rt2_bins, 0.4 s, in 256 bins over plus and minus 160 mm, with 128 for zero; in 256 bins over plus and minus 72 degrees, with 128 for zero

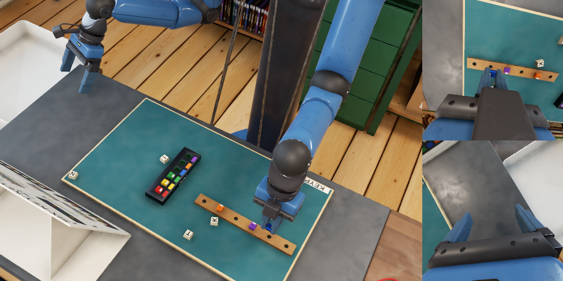R 435 -406 95, 43 -18 -89, -34 -94 3, 94. L 539 258 70, 9 1 -100, -1 -100 -1, 14. Base. Camera 1120 386 1015, -58 -30 -76, -52 85 6

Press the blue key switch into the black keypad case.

0 128 128 128 128 128 128 0 117 66 148 123 92 128 255 128 128 128
